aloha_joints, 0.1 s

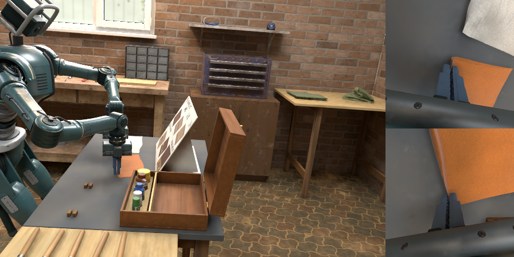R joints 55 47 -70 102 -114 88 135, 442 -223 823, 0 0 -100, 99 10 0, 2. L joints 82 10 -106 88 -98 73 -3, 421 -13 822, 0 1 -100, 99 10 0, 2. Torso joints 396. Base. Camera 521 -1559 1404, 15 95 -28, 99 -14 7
[1.436, 0.173, -1.854, 1.544, -1.707, 1.270, -0.056, 0.02, 0.961, 0.823, -1.219, 1.775, -1.984, 1.538, 2.351, 0.02, 0.396, 0.000, 0.000, 0.000]

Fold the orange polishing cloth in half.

[1.436, 0.173, -1.854, 1.544, -1.707, 1.270, -0.056, 0.24, 0.961, 0.823, -1.219, 1.775, -1.984, 1.538, 2.351, 0.24, 0.396, 0.000, 0.000, 0.000]
